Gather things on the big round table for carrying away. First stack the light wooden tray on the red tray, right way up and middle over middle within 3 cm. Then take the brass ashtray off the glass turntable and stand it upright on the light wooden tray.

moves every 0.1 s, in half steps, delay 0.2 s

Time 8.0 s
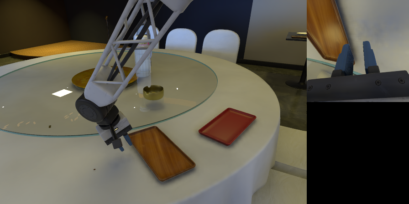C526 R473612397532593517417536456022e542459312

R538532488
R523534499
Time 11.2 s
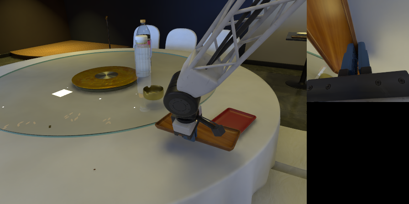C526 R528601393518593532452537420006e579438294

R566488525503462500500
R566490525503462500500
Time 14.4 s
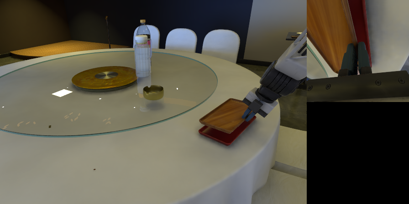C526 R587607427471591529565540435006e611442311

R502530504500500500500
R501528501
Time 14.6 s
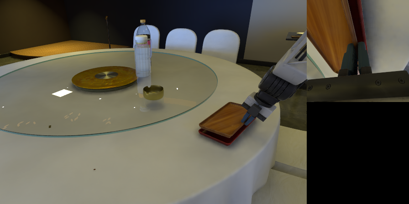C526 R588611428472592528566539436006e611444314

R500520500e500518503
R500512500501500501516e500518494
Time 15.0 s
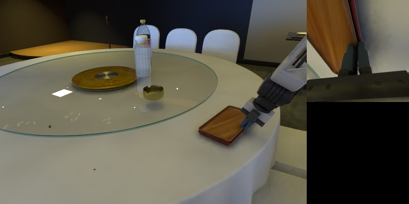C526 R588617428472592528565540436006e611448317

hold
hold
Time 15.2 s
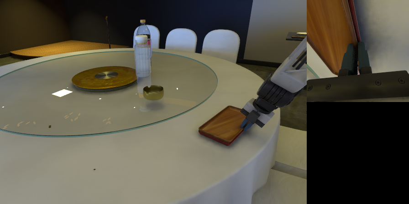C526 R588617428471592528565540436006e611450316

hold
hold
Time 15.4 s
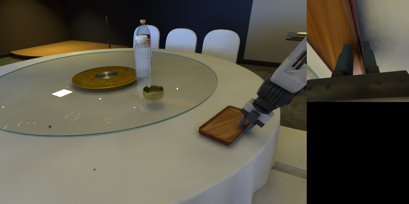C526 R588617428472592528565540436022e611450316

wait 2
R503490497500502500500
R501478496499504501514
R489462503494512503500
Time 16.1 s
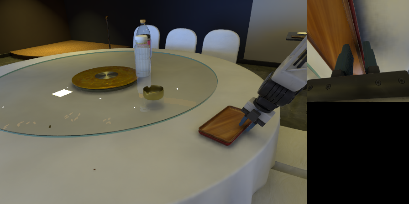C526 R588615427472592528564540435022e611448315

R435468535490532507500
R425472543489534509500
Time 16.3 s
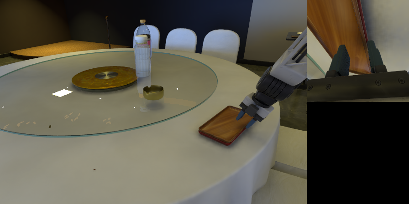C526 R585610429472592528559539429036e610445314

R423474543491534510500
R421476544491534510500
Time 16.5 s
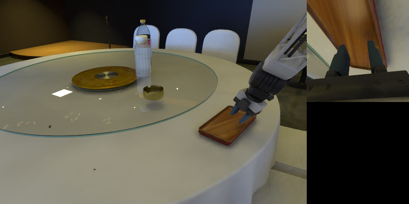C526 R579607432473592528549538421036e607444315

R421476544489534509500
R421478544489534509500
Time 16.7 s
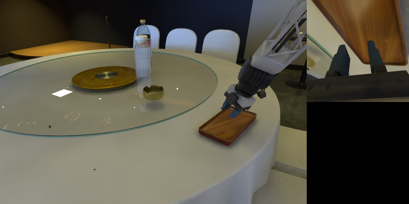C526 R571604437473592528537536415036e604443318

R421478544489534509500
R421480544491536510500
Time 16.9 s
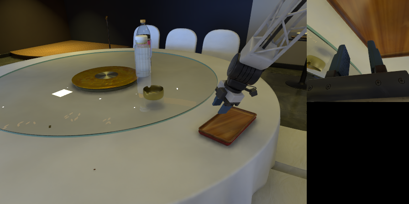C526 R562601442474592527525534409036e600443322

R421482544491536510500
R423482546491534510500
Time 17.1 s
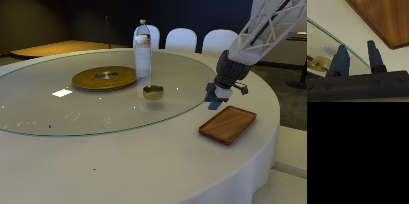C526 R554599447474593527512531406036e596444325

R421484544489534509500
R421486544489534509500
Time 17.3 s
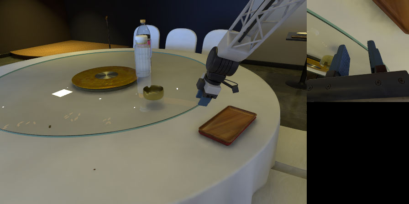C526 R546597452474593527498528404036e592445328

R418486545491534510500
R420486546491534510500
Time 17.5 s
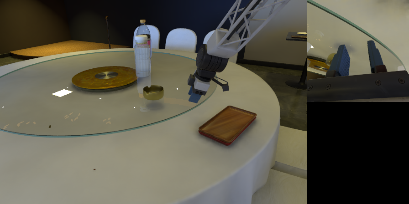C526 R537595456475593527485524404036e588447331

R420488546489534509500
R421492544489534509500
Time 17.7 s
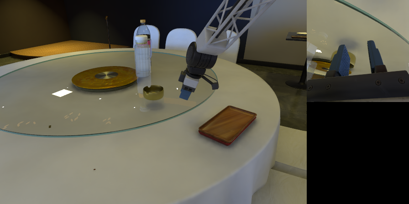C526 R529594461475593526472519406036e584449334

R418490545492534509500
R420492546492534509500
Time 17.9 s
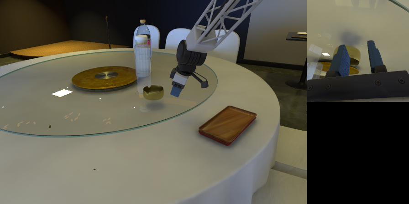C526 R518592467475593526457513411036e577453339

R420494546491534510500
R423498543489534509500
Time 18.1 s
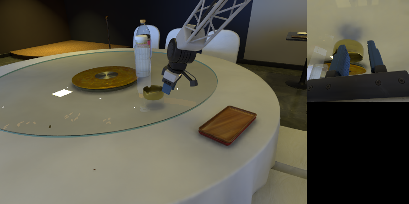C526 R512592471475594526448510415036e575455341

R430498541492532509500
R445498531493524507500
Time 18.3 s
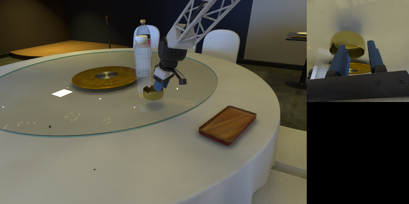C526 R501591477475594525435503424036e568460347

R464500521496514504500
R482498511499506501500
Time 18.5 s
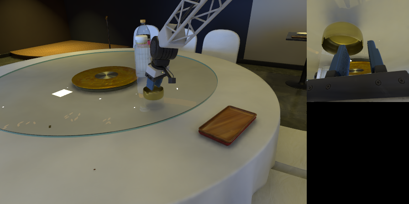C526 R495591480476594525429500430036e566462348

hold
hold
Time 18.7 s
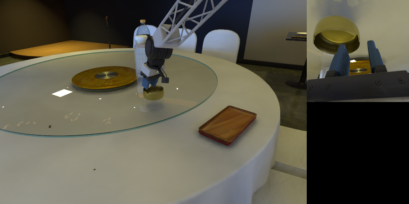C526 R491591483476594525425498434036e564465350

hold
hold
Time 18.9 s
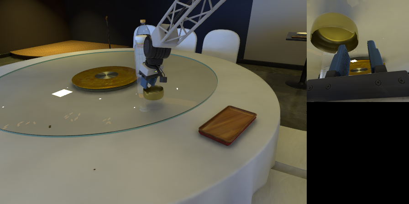C526 R490591483476594525424498435036e564465350

hold
R503500500
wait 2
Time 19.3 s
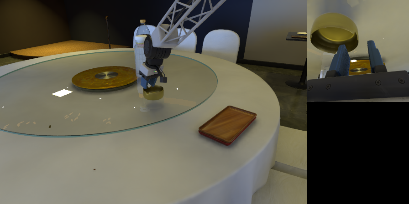C526 R491591483476594525424498435036e564465350

hold
R497510503500500500490
R495520506
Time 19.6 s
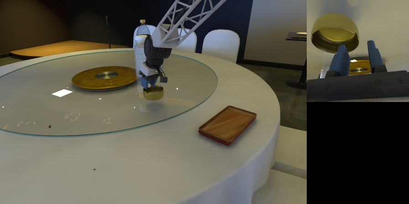C526 R491591483476594525424498435036e564465350

R492534509
R489542512
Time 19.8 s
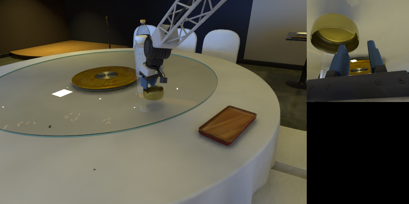C526 R490593484476594525424498435031e563466351

R488548513
R489546512
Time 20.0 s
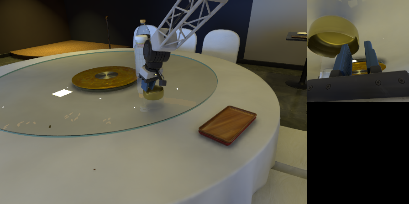C526 R490596485476594525424498435026e563467352

R490536507
R493522505
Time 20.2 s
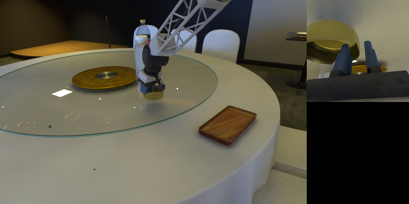C526 R488601486476594525424497435026e561471355

R497510503
hold
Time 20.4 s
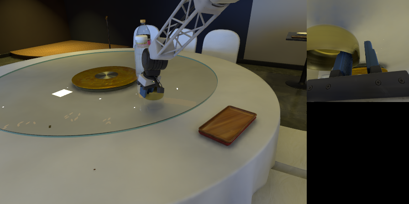C526 R487604487476594525424498435026e560473356

hold
R500500500500500500474
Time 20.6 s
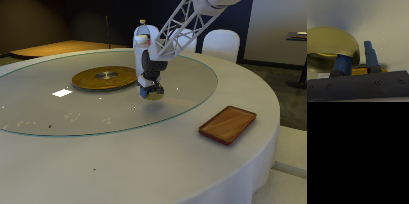C526 R487605487476594525424498435026e560474357

hold
hold
hold
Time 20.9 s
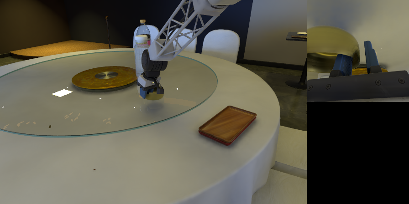C526 R487605487476594525424498435026e560474357

hold
hold
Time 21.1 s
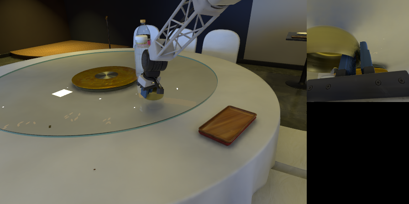C526 R487605487476594525424498435009e560474357

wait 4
R497500500
hold
hold
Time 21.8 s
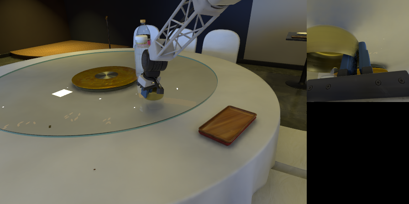C526 R487605487476594525424498435008e560474357

hold
R506490497500502500500
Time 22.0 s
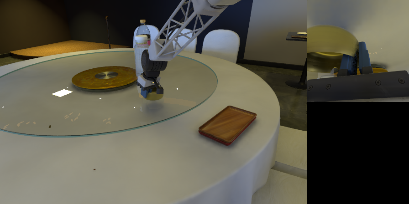C526 R487605487476594525424498435008e559474357

R512482492500504500500
R530472482500506500500
R551470468500510500500
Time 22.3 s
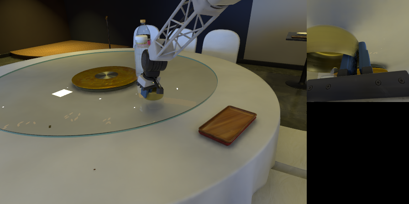C526 R487605487476594525424497435008e560474357

R572474454500512500500
R585488445500514500500
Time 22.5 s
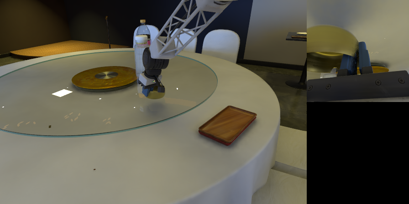C526 R492601484476594526422497438008e563468353

R592496441500514500500
R594498439499514499500
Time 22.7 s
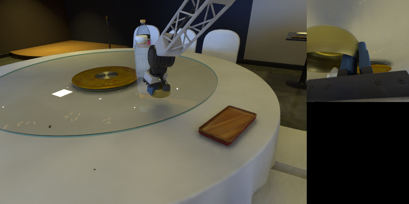C526 R497599480477594527420497441008e566465350

R595502438499514499500
R594502439499516499500
